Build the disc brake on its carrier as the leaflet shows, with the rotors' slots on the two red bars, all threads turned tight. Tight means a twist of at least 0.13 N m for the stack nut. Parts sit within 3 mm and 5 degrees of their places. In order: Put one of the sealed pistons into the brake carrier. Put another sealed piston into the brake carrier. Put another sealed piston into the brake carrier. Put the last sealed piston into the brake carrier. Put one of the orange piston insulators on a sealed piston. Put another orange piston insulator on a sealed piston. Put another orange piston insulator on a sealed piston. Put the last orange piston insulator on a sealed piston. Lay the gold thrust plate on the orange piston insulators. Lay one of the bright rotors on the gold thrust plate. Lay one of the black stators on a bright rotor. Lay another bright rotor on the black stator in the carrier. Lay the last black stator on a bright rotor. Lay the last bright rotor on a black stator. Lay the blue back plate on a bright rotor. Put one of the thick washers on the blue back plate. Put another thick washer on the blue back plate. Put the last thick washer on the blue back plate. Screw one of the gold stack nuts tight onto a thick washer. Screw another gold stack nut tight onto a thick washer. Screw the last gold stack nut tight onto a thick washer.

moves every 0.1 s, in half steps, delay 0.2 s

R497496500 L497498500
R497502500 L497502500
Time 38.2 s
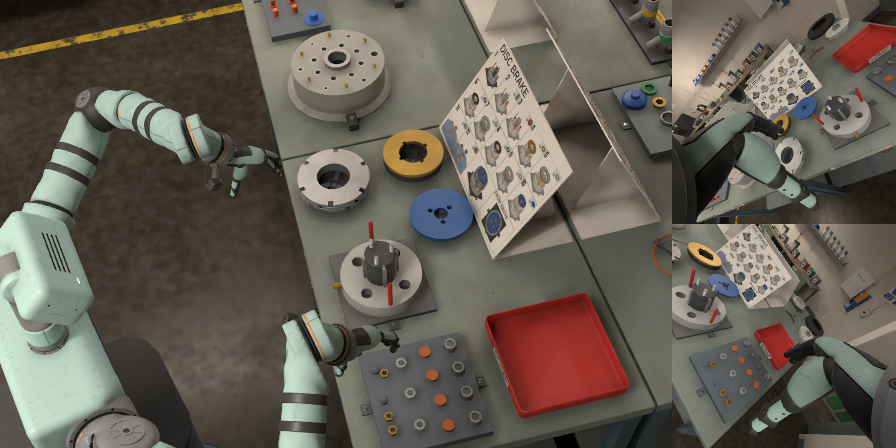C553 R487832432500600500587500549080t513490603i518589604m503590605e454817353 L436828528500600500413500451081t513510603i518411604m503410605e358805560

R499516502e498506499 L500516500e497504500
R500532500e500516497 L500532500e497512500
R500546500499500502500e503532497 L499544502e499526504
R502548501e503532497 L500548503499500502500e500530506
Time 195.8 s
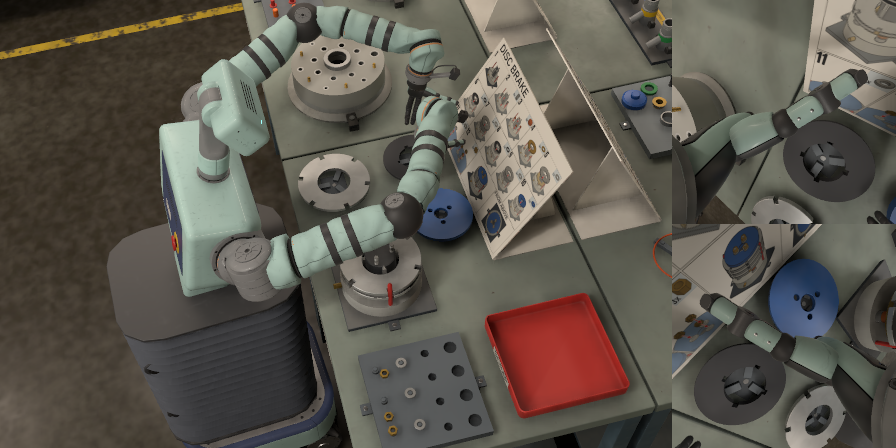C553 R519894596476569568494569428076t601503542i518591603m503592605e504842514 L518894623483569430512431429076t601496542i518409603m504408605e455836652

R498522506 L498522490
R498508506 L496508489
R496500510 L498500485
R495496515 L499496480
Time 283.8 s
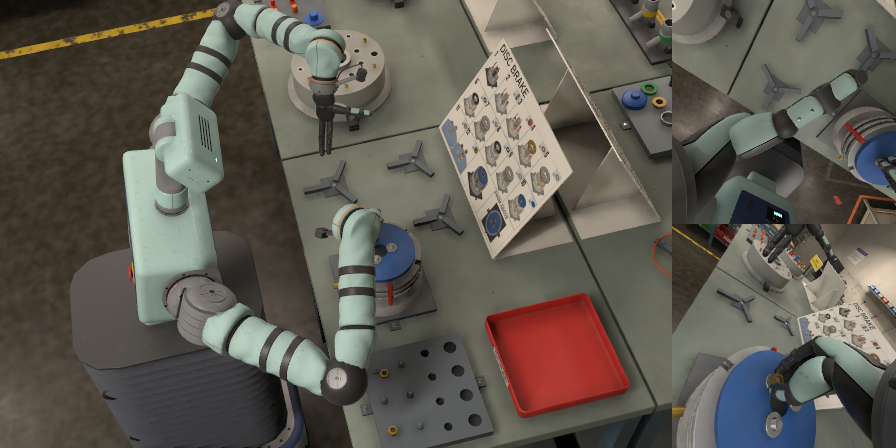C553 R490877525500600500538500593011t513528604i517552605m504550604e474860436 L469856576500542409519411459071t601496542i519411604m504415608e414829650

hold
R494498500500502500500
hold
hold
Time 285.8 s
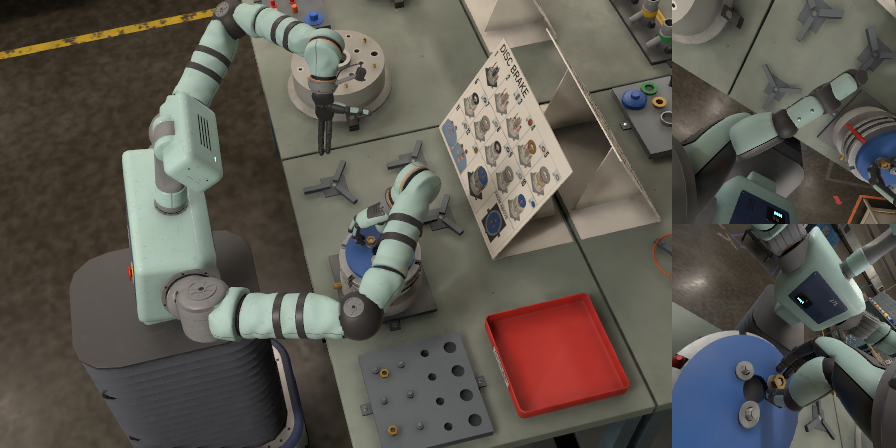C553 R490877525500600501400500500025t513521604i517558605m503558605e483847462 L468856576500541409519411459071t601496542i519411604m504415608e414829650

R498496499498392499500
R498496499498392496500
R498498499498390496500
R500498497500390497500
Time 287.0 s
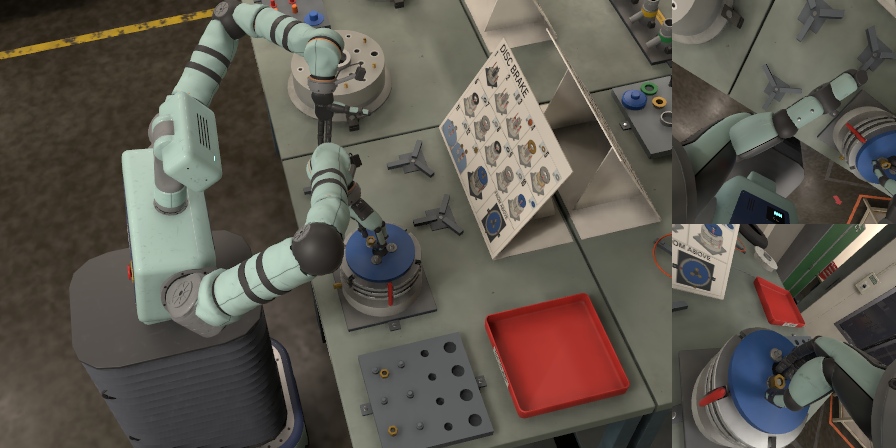C553 R490877526500600499579499439025t513521604i517558605m503558605e467808472 L468856577500541409518410459071t601496542i519411604m504415608e414829650

R497498497500414500500
R497498497500438500500
R498496499502466501500
R498498499
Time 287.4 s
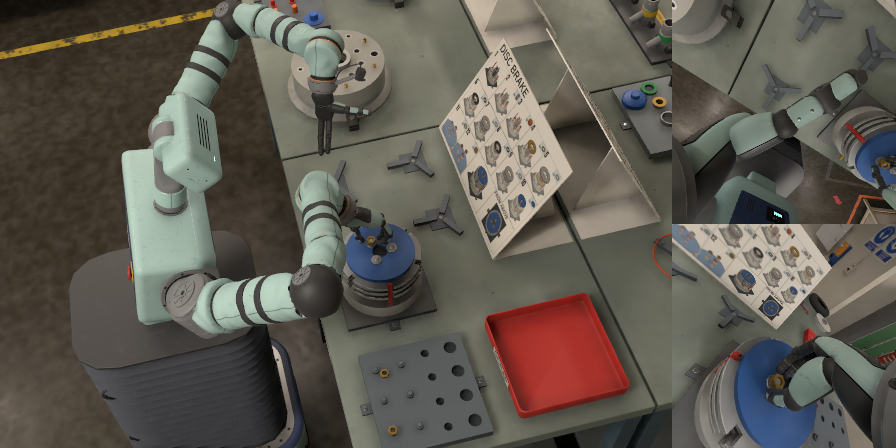C553 R490877526501600499600499506025t513521604i517558605m503558605e467812454 L468856576500541409519411459071t601496542i519411604m504415608e414829650

hold
hold
R498496499
hold
hold
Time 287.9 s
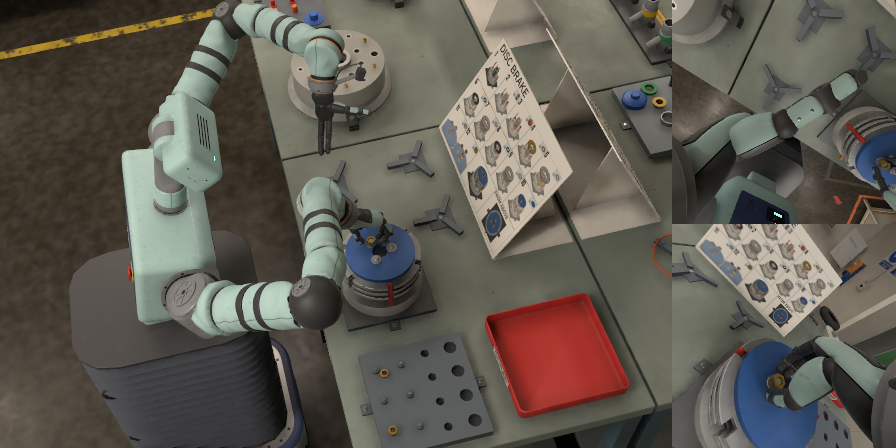C553 R490877526500600500599500516025t513521604i517558605m503558605e466814449 L468856577500541409519411459071t601496542i519411604m504415608e414829650

hold
R498498499500522500500t500505500i500495500m500496500
R498496499500546500500
R499496502500554500500i500495500m500496500
R499496502500552500500t500504500i500496500m500496500
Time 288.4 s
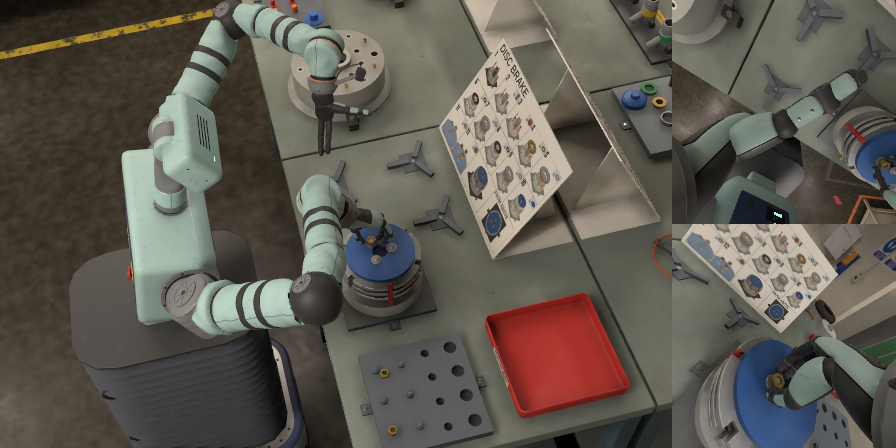C553 R490876525500600500600500504021t513523604i517555605m503556605e466813451 L468856576500542409519411459071t601496542i519411604m504415608e414829650

R498496499498534499500t500499500m500496500
R497498497498516499500t500503499i500497499m500499500
R498498496501508498500t501508498i500495498m500499499
R498498496501510498500t501507498i500496498m500500499
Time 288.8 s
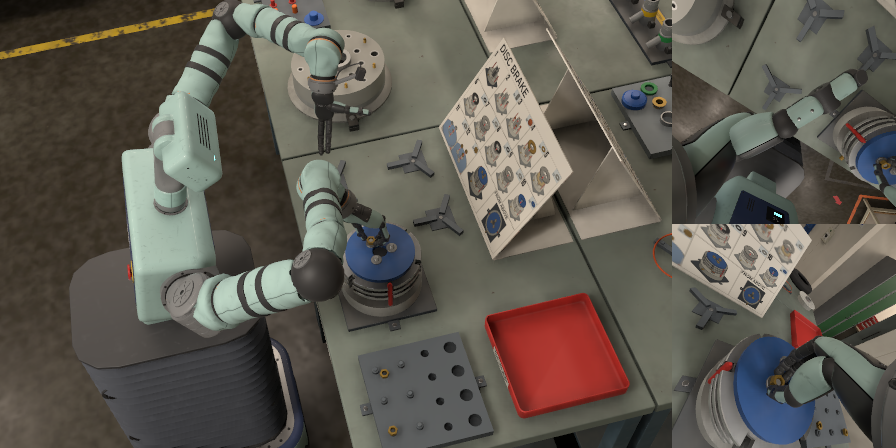C553 R490876526500600500596500473014t513525604i517551605m503552605e467810460 L468856577500541409519411459071t601496542i519411604m504415608e414829650

R497498497500524500500
R498498499500544500500t500507498i500496499m500499500
R500498497500572500500
R501496496500596500500t501507498i499494498m500497499
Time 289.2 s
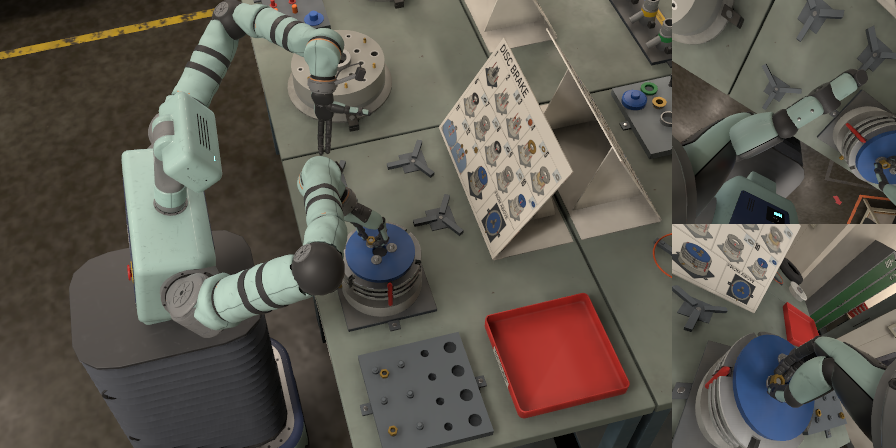C553 R490876526500600500591500458012t513527604i518551605m503553604e467809463 L468856577500541409518411459071t601496542i519411604m504415608e414829650

R501498496500604500500t501509498i499494498
R498498496500604500500t501511497i499493498
R498498496500604500500
R497498495500604500500t501511497i500492498m501496499
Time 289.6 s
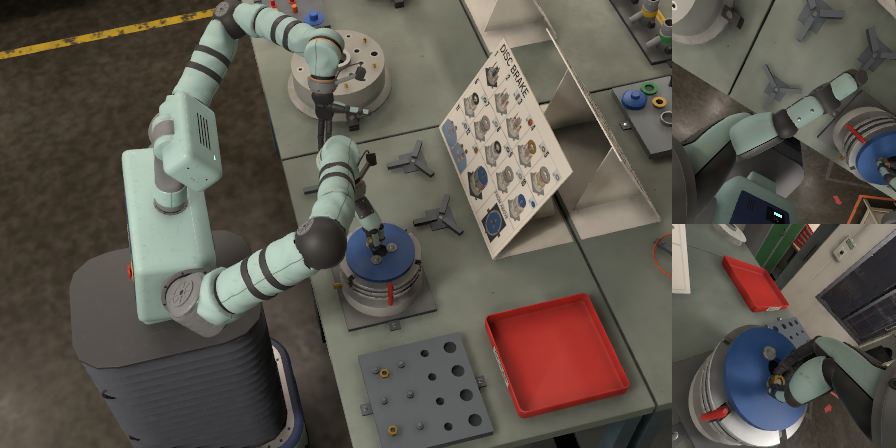C553 R491876526500600500541500409011t512527604i517550605m503552604e468809476 L468856577500541409519411459071t601496542i519411604m504415608e414829650

R497498495500604500500
R497498495500604500500e529548494
R497498495501604498500e528546480
R495498496501604498500
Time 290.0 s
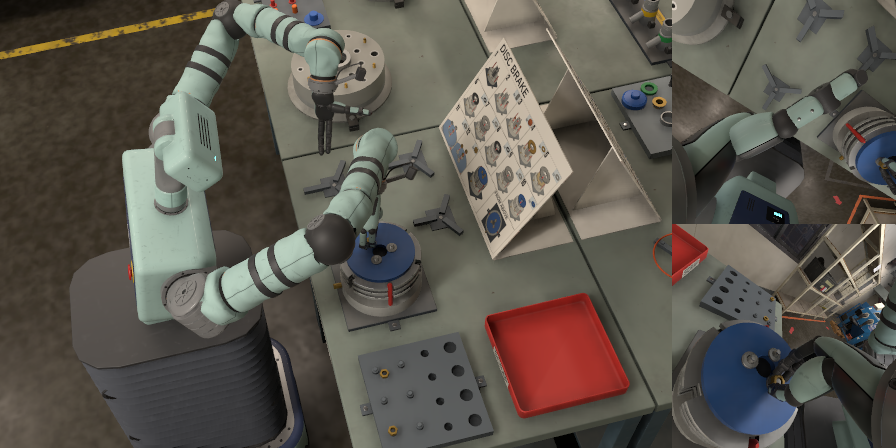C553 R491876525500600500462500408010t513528604i518550605m504552605e472815482 L468856577500541409519411459071t601496542i519411604m504415608e414829650

R495498496500604500500
R495500496502604501500t502510497i499494498
R495500496502606501500t501508498i499495498m500497499
R496498499500606500500t501509497i499494498
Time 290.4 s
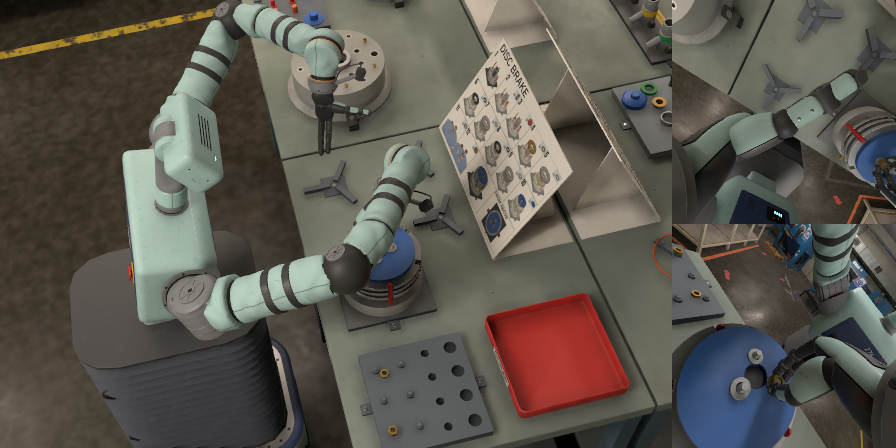C553 R490876525501600500407501463010t513528604i518549605m504552605e478826474 L468856576500541409519411459071t601496542i519411604m504415608e414829650

R496498499500606500500t502511497m500496499
R496500499502606501500t502512496i499492497m500496498
R496500499503606500500
R497498500501606498500
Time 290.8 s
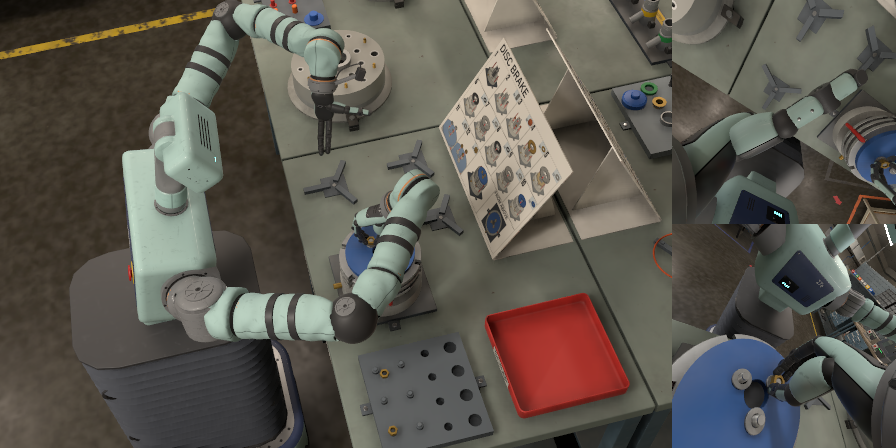C553 R490876525501600499409501542010t513528604i518550605m504552605e480840456 L468856576500541409519411459071t601496542i519411604m504415608e414829650

R497498500500606500500
R497498500501606498500
R499498502501606498500
R499498502503600500500e477486469
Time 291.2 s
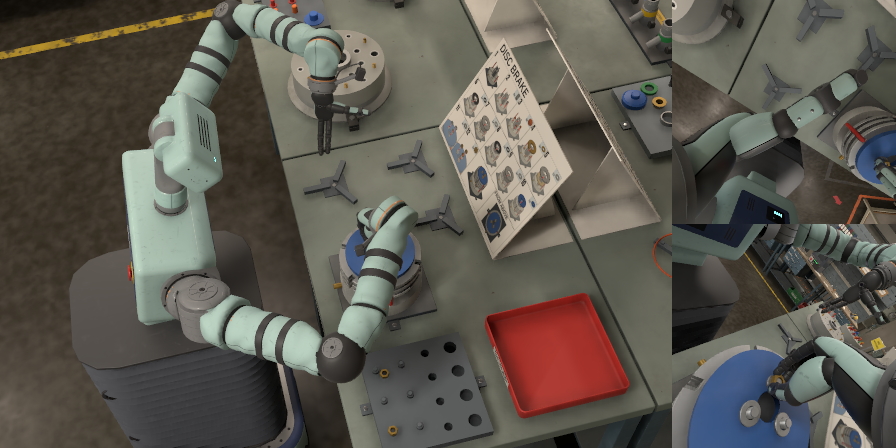C553 R489877525500600499468501595010t513528604i518550605m504552605e474844439 L468856576500541409519411459071t601496542i519411604m504415608e414829650

R497498500503568497500e492508485
R495500506498530496500e522568514
R497498503498520499500e538634536
R501498496503524500500t501510497i500495499e526622534
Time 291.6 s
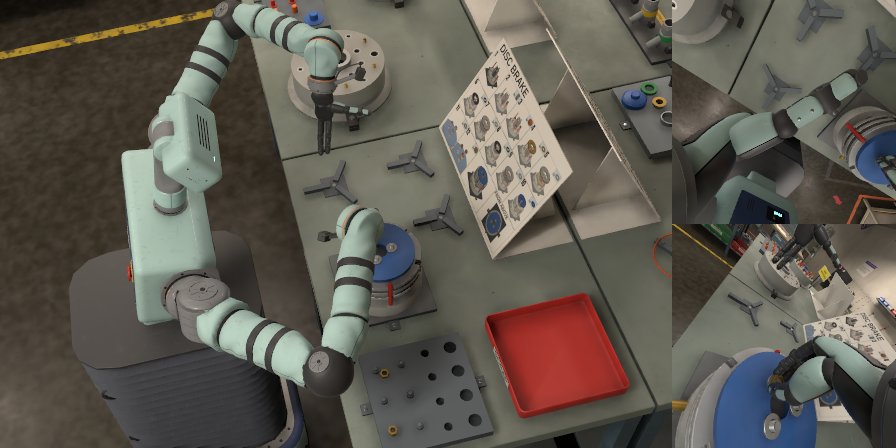C553 R489876525501600499528500596010t513528604i518550605m504552605e470842432 L468856576500541409518411459071t601496542i519411604m504415608e414829650

R503498497503522500500t501512496i500495498e513576530
R498498499500518500500t500511496i499493497e511554530
R498498499498510499500
Rt500508498i499494498
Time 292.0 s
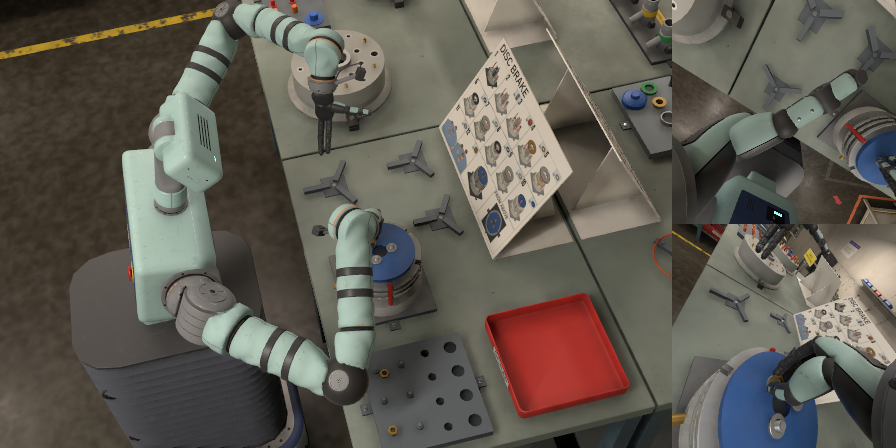C553 R489876526500600501543499590009t514528604i518549605m504552604e475865438 L468856577500541409518411459071t601496542i519411604m504415608e414829650

Rt500507498i500495499
R500498497t500509497i500494498
Rt500507498i500496498m500497499
R500498497500496500500t500502500i499499500m500499500
R500498497500492500500t500499500i499501500m500501500
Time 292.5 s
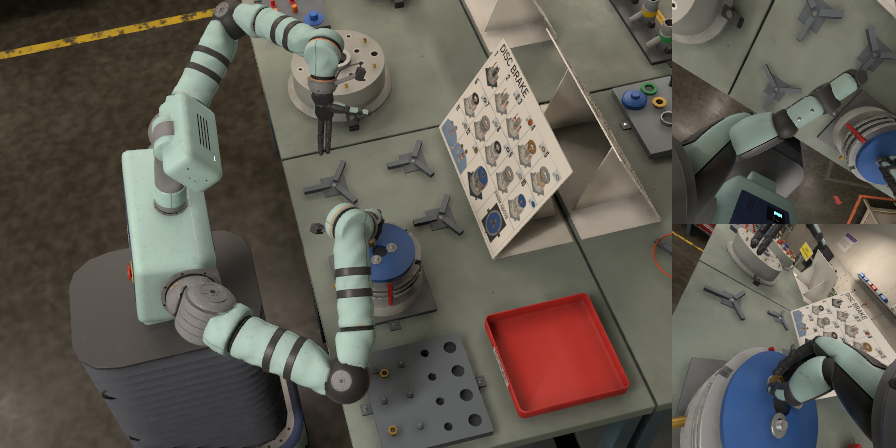C553 R489877525500600500546500589009t514528604i518549605m504552604e476868440 L468856577500541409518411459071t601496542i519411604m504415608e414829650

R498498499500480500500t500499500i499501500m500502500
R498498499498462499500t500498500i500502500m500502500
R500498497498432499500t499497500i500502500m500503500
R498498496500404500500t499495500i500506500m500504500e509504521
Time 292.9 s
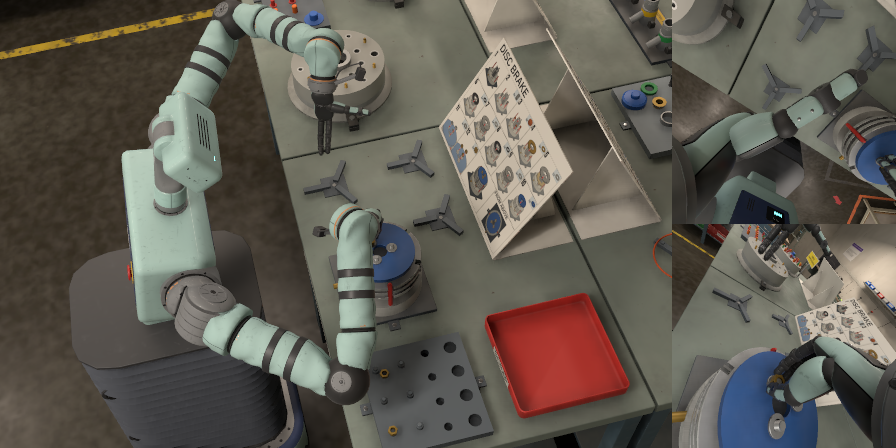C553 R489877525500600500535500594013t514527604i518551605m504553605e476869440 L468856577500541409519411459071t601496542i519411604m504415608e414829650

R497498497500394500500t499495500i500506500
R498498499500392500500
R498496499500392500500i500502500
R498496499500392500500t499499500
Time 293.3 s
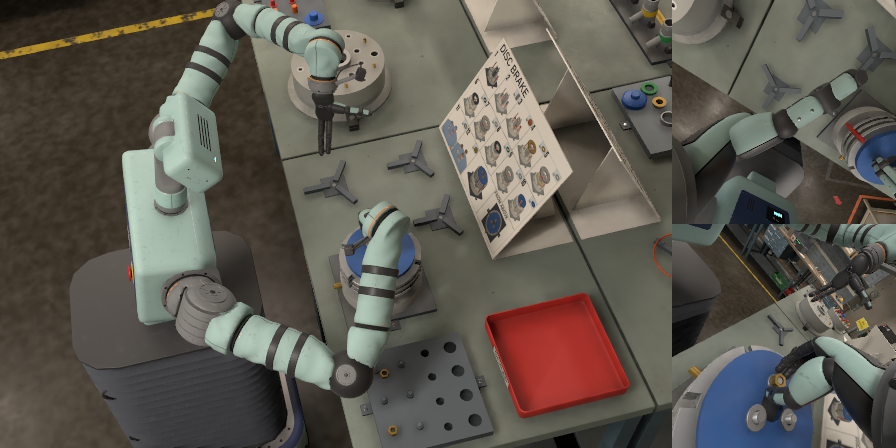C553 R490877525500600500466500594023t513522604i518558605m504557605e477868443 L468856576500542409519411459071t601496542i519411604m504415608e414829650

R500496500501392498500
R500496500500392497500
R498496499500392497500
R498496499498392499500
